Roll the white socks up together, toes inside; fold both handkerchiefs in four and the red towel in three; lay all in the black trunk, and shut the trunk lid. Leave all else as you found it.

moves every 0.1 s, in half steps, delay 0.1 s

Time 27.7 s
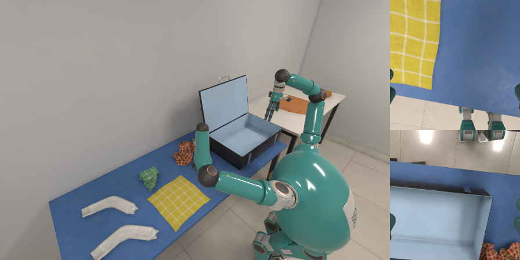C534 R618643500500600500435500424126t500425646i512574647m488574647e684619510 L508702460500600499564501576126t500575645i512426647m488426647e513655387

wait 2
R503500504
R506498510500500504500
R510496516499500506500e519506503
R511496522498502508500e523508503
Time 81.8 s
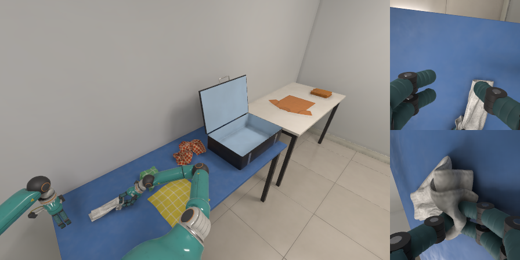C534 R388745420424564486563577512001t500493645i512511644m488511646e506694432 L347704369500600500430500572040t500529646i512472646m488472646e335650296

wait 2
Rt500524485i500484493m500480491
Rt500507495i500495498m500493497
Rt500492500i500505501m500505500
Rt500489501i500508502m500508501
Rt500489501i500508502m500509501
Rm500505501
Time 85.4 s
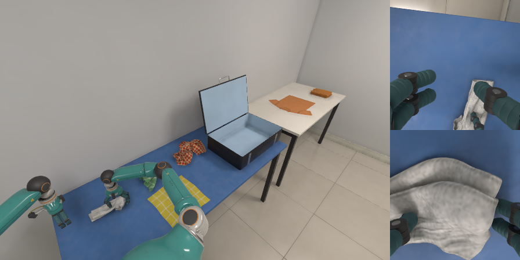C534 R383749420500600500595500530081t500450646i512548647m488548647e457682423 L347704369500600500430500572040t500529646i512472646m488472646e335650296

hold
Rt500505500i500496500m500496500
Rt500506500i500495500m500495500
Ri500495500
Ri500495500m500495500
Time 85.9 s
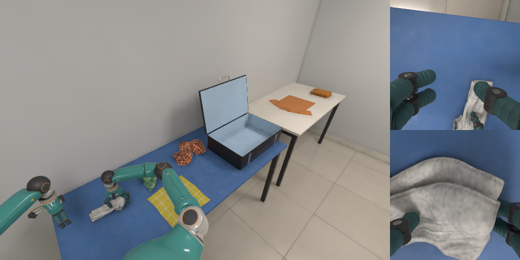C534 R383749420500600500595500530073t500454646i512545647m488545647e457683423 L347704369500600500430500572040t500529646i512472646m488472646e335650296

Ri500495500m500495500
Rt500504500i500495500m500495500
Rt500505500i500495500m500495500
Rt500505500i500495500m500495500
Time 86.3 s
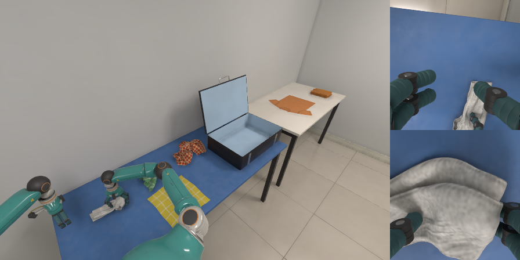C534 R383749420500600500595500530065t500457646i512539647m488540647e457683423 L347704369500600500430500572040t500529646i512472646m488472646e335650296

Rt500505500i500495500m500495500
Rt500505500i500495500m500495500
Rt500505500i500495500m500495500
Rt500505500i500495500m500495500
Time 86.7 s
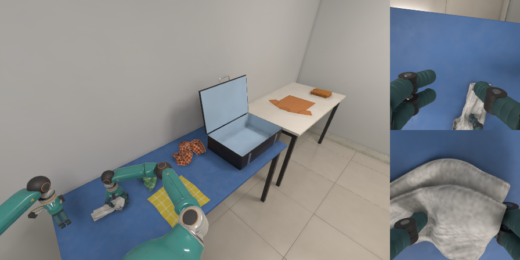C534 R383749420500600500595500530056t500462646i512535647m488535647e457683423 L347704369500600500430500572040t500529646i512472646m488472646e335650296

Rt500505500i500495500m500495500
Rt500505500i500495500m500495500
Rt500505500i500495500m500494500
Rt500505500i500495500m500494500
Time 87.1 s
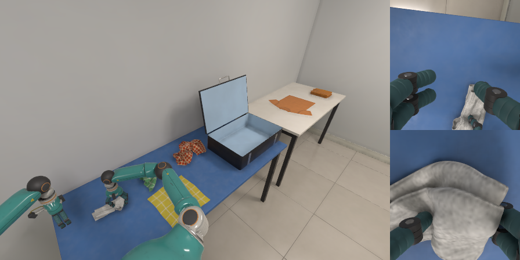C534 R383749420500600500595500530043t500468646i512528647m488528647e457683423 L347704369500600500430500572040t500529646i512472646m488472646e335650296

Rt500505500i500495500m500494500
Rt500505500i500495500m500494500
Rt500505500i500495500m500494500
Rt500505500i500494500m500494500
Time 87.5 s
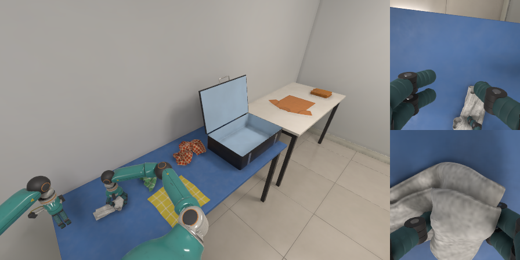C534 R383749420500600500595500530033t500473646i512524647m488522647e457683423 L347704369500600500430500572040t500529646i512472646m488472646e335650296

Rt500505500i500494500m500494500
Rt500506500i500494500m500494500
Rt500506500i500494500m500494500
R500502500t500506500i500494500m500494500
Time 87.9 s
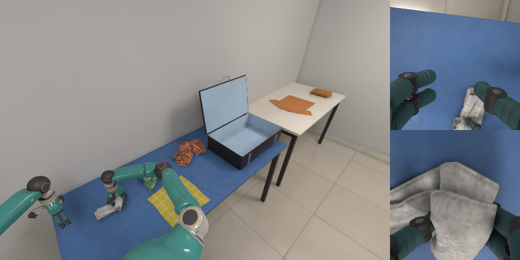C534 R383749420500600500595500530021t500478646i512518647m488515647e457683423 L347704369500600500430500572040t500529646i512472646m488472646e335650296

Rt500506499i500494499m500494499
Rt500507499i500493499m500493499
Rt500502499m500493499
Ri500494499m500493499
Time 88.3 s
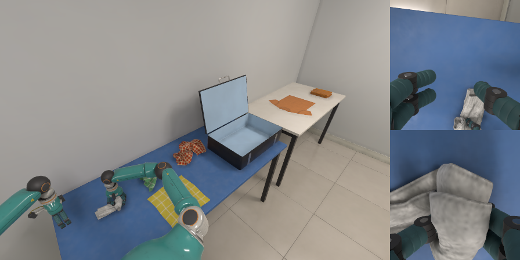C534 R383749420499600500595501530013t500482646i512512647m488511647e457683423 L347704369500600500430500572040t500529646i512472646m488472646e335650296

Ri500494499m500492499
Ri500494500m500492499
Rt500502499i500494499m500492498
Ri500493499m500497498
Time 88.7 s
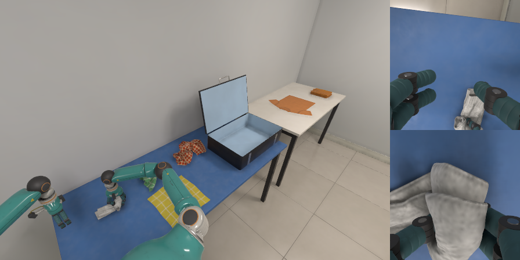C534 R383749420500600500595500530011t500479646i512509648m488507648e457682423 L347704369500600500430500572040t500529646i512472646m488472646e335650296

Rt500502499i500492499
hold
Rt500515494i500489494m500487494
Rt500527487i500481488m500477489
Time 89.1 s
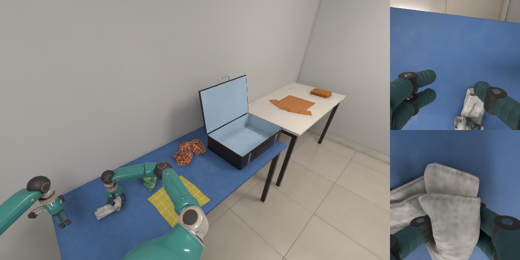C534 R383749420500600500595500530011t500478646i512505648m488507647e457682423 L347704369500600500430500572040t500529646i512472646m488472646e335650296

Rt500536480i500474483m500471483
Ri500475485m500473484
hold
Rt500534482
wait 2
R529470501493500514500
R555438502483500529500
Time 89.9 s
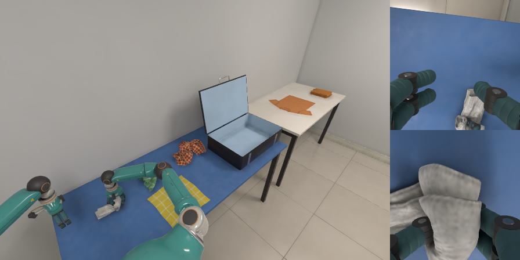C534 R383749420499600499595502531006t500481645i512504646m488503646e461682425 L347704369500600500430500572040t500529646i512472646m488472646e335650296

R571422506479500536500
R571424503477498535500
R569424502477498535500e637482519
R564426502478498534500m500475485e630482507
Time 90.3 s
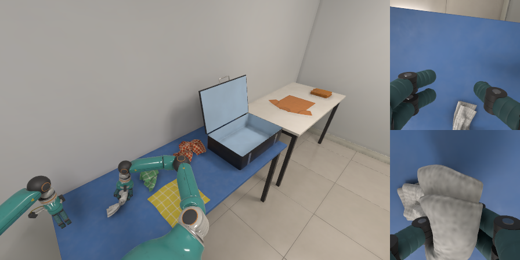C534 R397732420473595484591530529006t500480645i512503646m488503646e491678433 L347703369500600500430500572040t500529646i512472646m488472646e335650296

R556434500480500530500e607486497
R541450494482500527500i500477486e585494492
R514480487487498520500t500534481e546500495
R486510479492498511500e509514500
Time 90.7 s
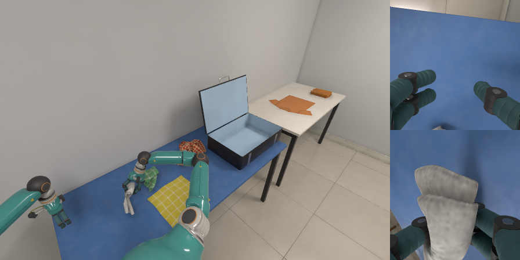C534 R407720419455585474583551524006t500480645i512503645m488502645e507676432 L347703369500600501430500572040t500529646i512472646m488472646e335650296

R465530473e475520505
R450542470501500498500
R447548468505500494500
R449550469507500490500
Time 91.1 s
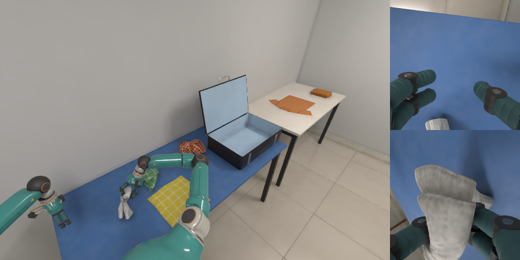C534 R401725414452583471580555523005t500480645i512502645m488502645e503679433 L347703369500600500430500572040t500529646i512472646m488472646e335649296

R449550469508502489500
R449548469508502489500
R449546469510500485500
R449546469513500480500
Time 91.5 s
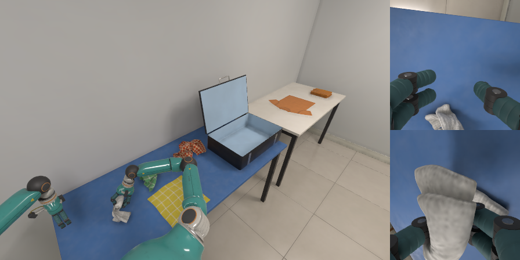C534 R390736407459588475585547525005t500480645i512503645m488502645e487683432 L347704369500600500430500572040t500529646i512472646m488472646e336649296

R450540470517500471500
R452532471524500463500
R455524474528500456500
R463516476528502456500
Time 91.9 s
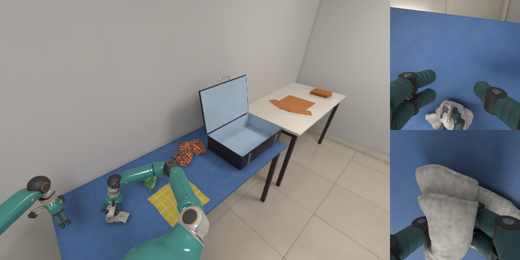C534 R379745401479597487592525530006t500480645i512503645m488503646e464683426 L347704369500600500430500572040t500529646i512472646m488472646e335649296

R479508484519502472500
R494502495t500533482
hold
hold
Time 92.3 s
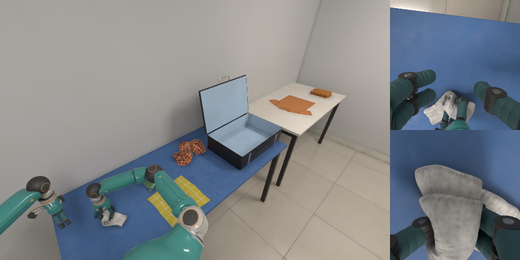C534 R375747398500600500595500531005t500481644i512504646m488503646e447680416 L347704369500600500430500572040t500529646i512472646m488472646e336649296

hold
hold
hold
Rt500528486i500482489m500480488
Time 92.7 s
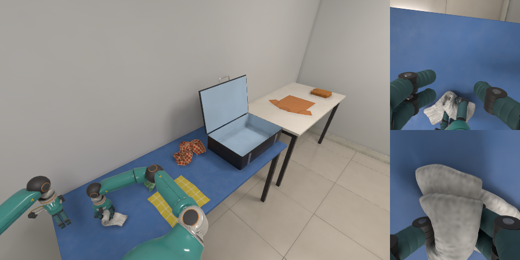C534 R375747398500600500595500531005t500481644i512504646m488503646e447681416 L347704369500600500430500572040t500529646i512472646m488472646e335649296

Rt500510496i500503498m500502497
Rt500489501i500525501m500524501
Rt500482501i500527501m500529500
Rt500479502i500529500m500530500
Rt500488501i500515500m500516500
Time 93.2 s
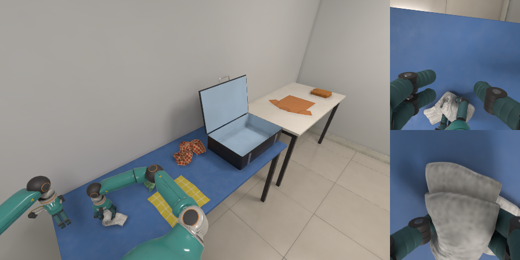C534 R375747398500600500595500531040t500469645i512527647m488526647e447681416 L347704369500600500430500572040t500529646i512472646m488472646e335649296

Rt500496500i500505500m500505500
Rt500501500
Ri500499500
hold
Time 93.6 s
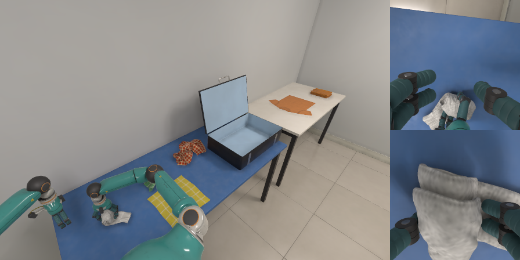C534 R375748398500600500595500531057t500462646i512536647m488536647e447681416 L347704369500600500430500572040t500529646i512472646m488472646e335649296

hold
hold
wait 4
R500498500
hold
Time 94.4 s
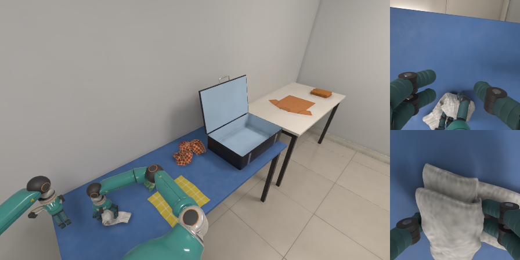C534 R375747398500600500595500531056t500463646i512536647m488536647e447681416 L347704369500600500430500572040t500529646i512472646m488472646e335649296

hold
hold
R502474501
R507434504
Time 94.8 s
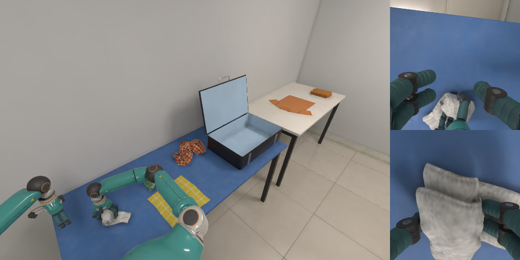C534 R375747398500600500595500531056t500463646i512536647m488536647e447680416 L347704369500600500430500572040t500529646i512472646m488472646e335649296

R511406506e513442505
R511402506
R507426504
R504466502
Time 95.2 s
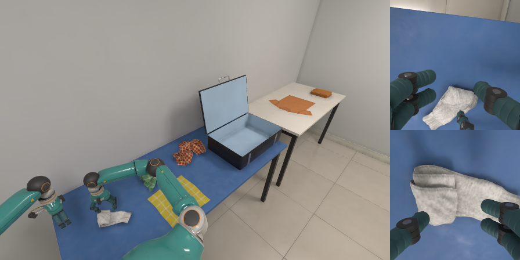C534 R377726399499600500595501531056t500463646i512536647m488536647e450669417 L347703369500600500430500572040t500529646i512472646m488472646e335649296

hold
hold
hold
hold
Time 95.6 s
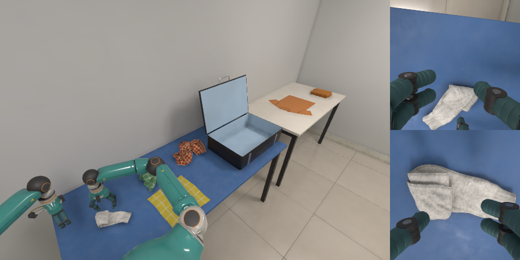C534 R377726399500600500595500531056t500463646i512536647m488536647e450668417 L347704369500600500430500572040t500529646i512472646m488472646e335650296

hold
hold
hold
hold
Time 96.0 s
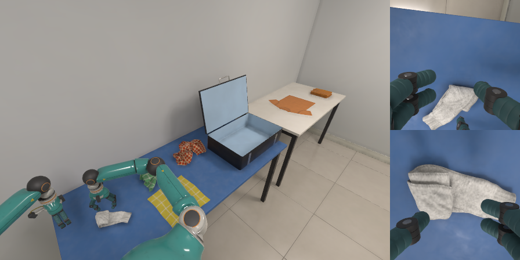C534 R377726399500600500595500531056t500463646i512536647m488536647e450668417 L347704369500600500430500572040t500529646i512472646m488472646e335650296

R476520485505492491500t500505500i500496500m500496500 L501500455500490500500
R451538472507486481500i500495500m500495500 L499500411500480500500
R439546461509484478500t500506500i500495500m500495500 L496500390500476500500
R443542466508484480500t500505500i500495500m500495500 L498500400498478499500
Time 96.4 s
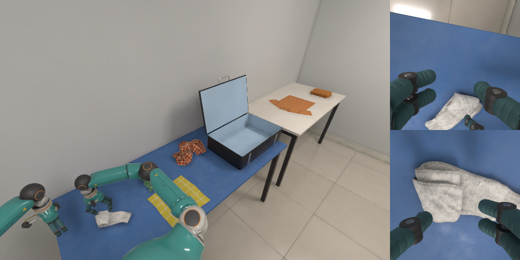C534 R371731396508600503592491537048t500467646i512532647m488533647e441670410 L347704357500600501424499565040t500529646i512472646m488472646e334649287

R467526481506490489500t500502500i500499500m500499500 L502500440498486499500
Rt500509498i500493499m500493499 L501500480
R500500504t500501500i500497500m500497500
Rt500507498i500494499m500494499
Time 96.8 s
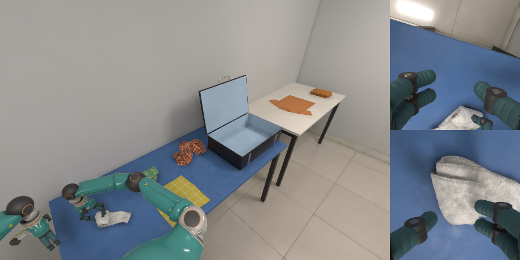C534 R365736392515599507589483542036t500474645i512527646m488528646e430674397 L347703346500600500419500558040t500529646i512472646m488472646e333650273

R498504499500500500500t500497500i500501500m500501500
R498520499501500498500i500501500m500501500
R500538500502500496500t500496501
R500542500
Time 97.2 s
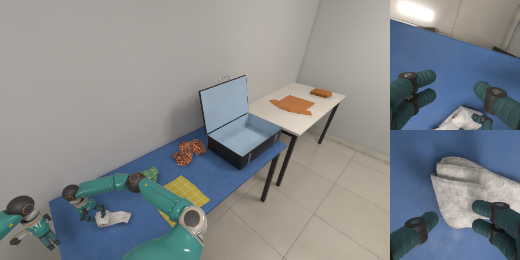C534 R365739392516598508589482542037t500473645i512526646m488526646e429675397 L347704346500600500419500558040t500529646i512472646m488472646e333650273

R500538500 L500500500
R500534500
R500530500
R500518500
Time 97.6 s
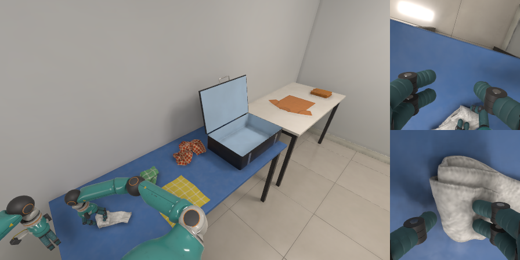C534 R365747392517598508589481542038t500472645i512527646m488527646e429680396 L347704346500600500419500558040t500529646i512472646m488472646e333650274

hold
hold
Rt500504500i500496500m500497500
Rt500505500m500496500
Rt500505500i500496500m500496500
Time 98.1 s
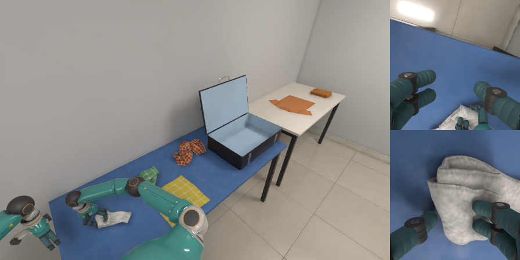C534 R365748392517598508589481542035t500474645i512526646m488526646e428681396 L347704346500600500419500558040t500529646i512472646m488472646e333650274

Rt500505500i500496500m500496500
Rt500505500i500495500m500496500
Rt500505500m500496500
Rt500505500i500495500m500496500
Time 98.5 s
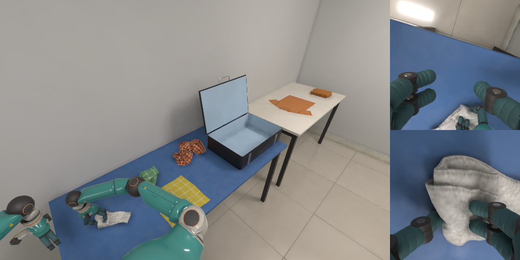C534 R365748392517598508589481542024t500480645i512522646m488522646e428681396 L347704346500600500419500558040t500529646i512472646m488472646e333650274

Rt500505500i500495500m500496500
Rt500505500i500495500m500496500
Rt500505500i500495500m500495500
Rt500505500i500495500m500495500
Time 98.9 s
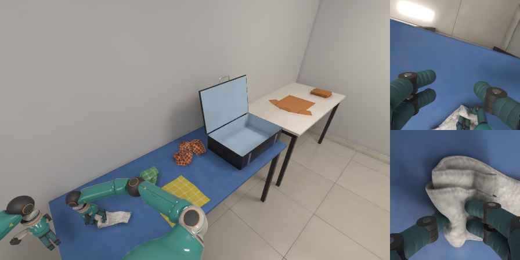C534 R365748392517598508589481542016t500485646i512518647m488519646e428681396 L347704346500600500419500558040t500529646i512472646m488472646e333650274

Rt500505500i500495500m500495500
Rt500506500i500495500m500495500
Rt500506500i500494500m500495500
Rt500507499i500493499m500494499
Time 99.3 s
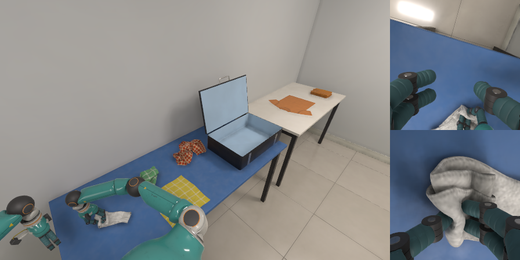C534 R365748392517598508589481542008t500490647i512515648m488515647e428681396 L347704346500600500419500558040t500529646i512472646m488472646e333650274

Rt500503499i500493499m500493499
Ri500497499m500493499
Rt500516492i500488495m500489495
Rt500528484i500478490m500480490
Rt500536476i500471485m500473485
hold
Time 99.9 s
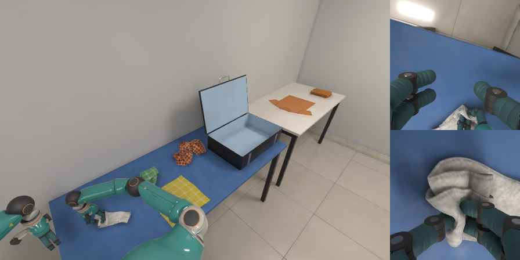C534 R365748392517598508589481542003t500493646i512513647m488513647e428681396 L347704346500600500419500558040t500529646i512472646m488472646e333650274

Rt500533477
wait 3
R502498501492506520500
R505494503485512542500
R511490506480514551500
R510488503479514552500
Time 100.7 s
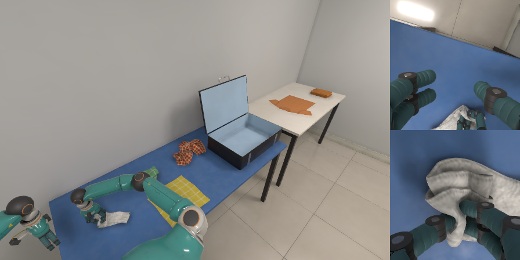C534 R365747392503600503592496539002t500493646i512512647m488512646e436680406 L347704346500600500419500558040t500529646i512472646m488472646e333650273

R509488500479514554500
R511490501479512554500m500474487
R514492503480508555500
R514492503481504553500i500473486
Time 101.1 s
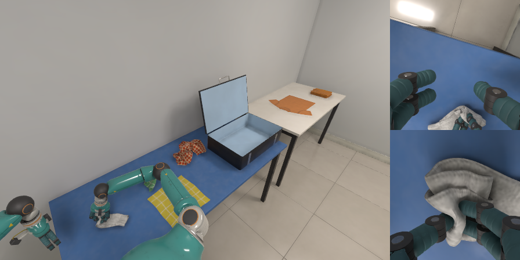C534 R366744393464593490589538527002t500493646i512511647m488512646e457683423 L347704346500600500419500558040t500529646i512472646m488472646e333650273

R515494501483502554500
R517496502484500557500
R521498502484498553500
R525500504487498547500
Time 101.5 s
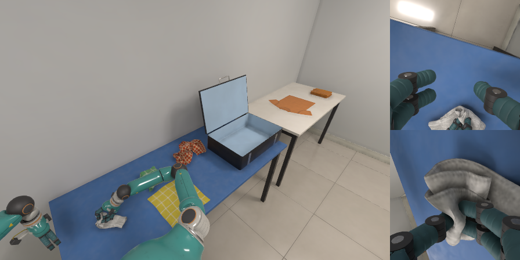C534 R369742393430569481566573518001t500493646i512511646m488511646e479694430 L347704346500600500419500558040t500529646i512472646m488472646e333650273

R530502502491500534500
R539506502493500521500
R545508505
R549514505501500498500e546488503
